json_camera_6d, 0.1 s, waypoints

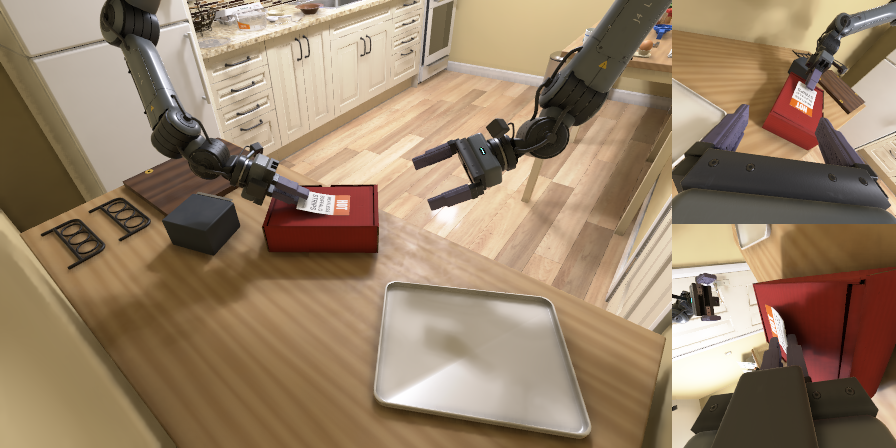R -76 -60 816, 91 37 21, -42 71 57, 12. L 173 -80 702, -91 35 24, -15 -80 58, 94. Base. Camera 1430, -6 -76 -64
{"right": {"position": [-0.076, -0.060, 0.816], "rotation": [-0.060, 0.603, -0.796, -0.421, 0.708, 0.568], "gripper": 0.012}, "left": {"position": [0.173, -0.080, 0.702], "rotation": [-0.397, -0.490, -0.776, -0.149, -0.800, 0.581], "gripper": 0.094}, "base": [0.000, 0.000, 0.000]}

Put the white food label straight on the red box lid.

{"right": {"position": [-0.076, -0.060, 0.816], "rotation": [-0.060, 0.602, -0.796, -0.422, 0.707, 0.567], "gripper": 0.012}, "left": {"position": [0.172, -0.080, 0.702], "rotation": [-0.398, -0.483, -0.780, -0.151, -0.804, 0.575], "gripper": 0.094}, "base": [0.000, 0.000, 0.000]}
